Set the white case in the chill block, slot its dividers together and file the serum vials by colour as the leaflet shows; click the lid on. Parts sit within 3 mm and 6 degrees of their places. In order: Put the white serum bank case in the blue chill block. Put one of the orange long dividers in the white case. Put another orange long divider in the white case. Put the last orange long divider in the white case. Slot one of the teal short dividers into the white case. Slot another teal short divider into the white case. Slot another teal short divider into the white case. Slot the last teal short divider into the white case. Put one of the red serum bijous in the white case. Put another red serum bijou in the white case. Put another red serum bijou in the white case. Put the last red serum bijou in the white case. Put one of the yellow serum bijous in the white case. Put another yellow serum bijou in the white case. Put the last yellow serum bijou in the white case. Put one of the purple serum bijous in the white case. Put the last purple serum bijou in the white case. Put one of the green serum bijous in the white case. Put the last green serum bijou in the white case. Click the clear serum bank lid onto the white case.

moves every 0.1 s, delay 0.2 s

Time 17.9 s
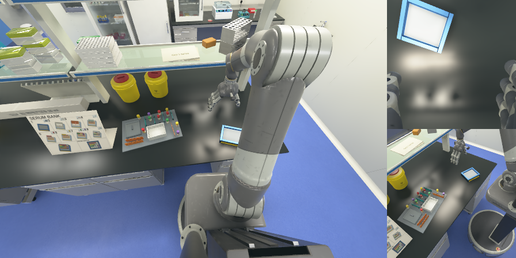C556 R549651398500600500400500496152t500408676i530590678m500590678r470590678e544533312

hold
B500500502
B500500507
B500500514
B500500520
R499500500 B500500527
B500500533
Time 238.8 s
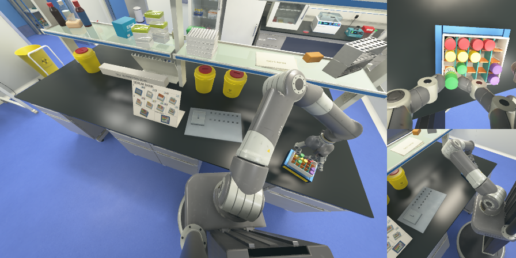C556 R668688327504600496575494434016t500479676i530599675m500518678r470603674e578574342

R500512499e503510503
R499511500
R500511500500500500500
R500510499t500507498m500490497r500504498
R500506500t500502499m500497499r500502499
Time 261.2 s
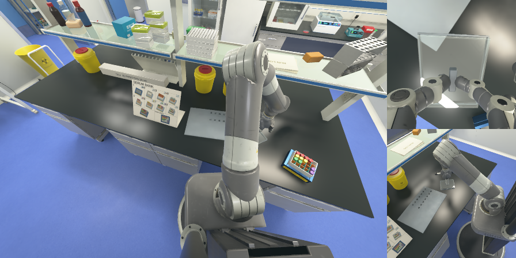C556 R610684364503600502591496542006t500486675i530600675m500515677r470599675e541550334

R545499472500492500500
R545499472500493500500
R545499472500493499500e533506495
R545499473500493499500
R544500472500493500500
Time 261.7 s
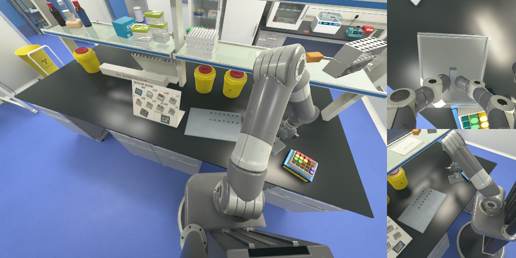C556 R635684348503600502583496555006t500486675i530600675m500515677r470599675e562551330

R545500472500493500500
R544500472500493499500
R542500473500493499500
R541501474500493500500
R539502476500493500500
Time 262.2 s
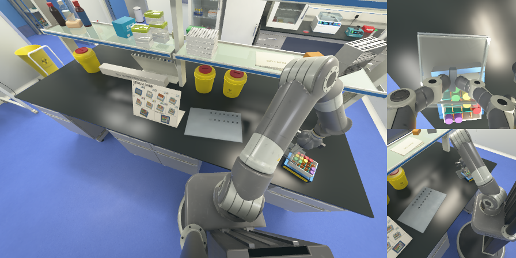C556 R658684334503600502575496566006t500486675i530600675m500515677r470599675e578554326

R534504478501494499500
R525507484501496499500
R515508490500498499500e513511499
R507505496
hold
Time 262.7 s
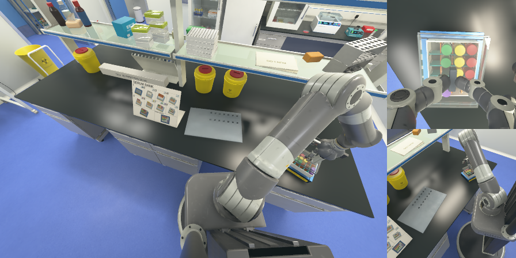C556 R678687321502600503567496574006t500486675i530600675m500515677r470599675e595562320

hold
R499505500
R499510501
R500512500
R500510500
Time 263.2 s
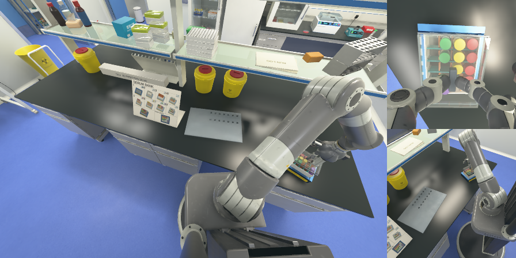C556 R679688321503600503567496575006t500486675i530600675m500515677r470599675e596563320

R500509500
R500508500
R500508500
R499508500
R499509500
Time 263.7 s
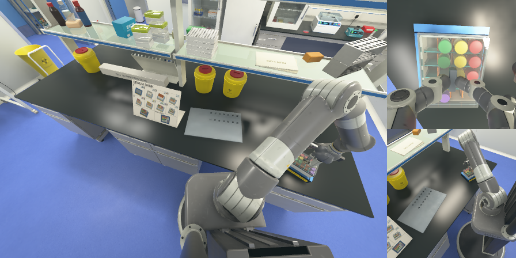C556 R679694321503600503567496574006t500486675i530600675m500515677r470599675e598566321

R499512501
R500512501
hold
R500507501
R499502501
